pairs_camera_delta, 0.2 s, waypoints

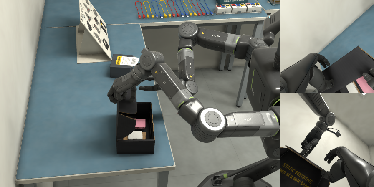R 3 -40 1525, -98 21 1, -16 -72 -67, 30, tips 15 24 125, 23 70 126, 6 69 125, -10 41 62, -21 39 57. L -67 23 1442, -3 77 64, 100 0 5, 47, tips 14 -15 125, 24 -77 125, 6 -78 125, -10 -40 66, -21 -39 60. Base. Camera 1175, 1 -77 -64

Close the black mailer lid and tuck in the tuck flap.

R: position x=+0 y=-22 z=+24 rotation rx=+2.4 ry=+1.2 rz=-9.2 grip=+1 thumb thumb_x=+0 thumb_y=+0 thumb_z=+0 index index_x=+0 index_y=+0 index_z=+0 middle middle_x=+0 middle_y=+1 middle_z=+0 ring ring_x=+0 ring_y=+0 ring_z=+4 little little_x=+0 little_y=+0 little_z=+1 | L: position x=+15 y=+18 z=+16 rotation rx=-0.1 ry=+0.4 rz=-0.5 grip=-2 thumb thumb_x=+1 thumb_y=-2 thumb_z=+0 middle middle_x=+0 middle_y=+0 middle_z=+0 little little_x=+0 little_y=+0 little_z=+0
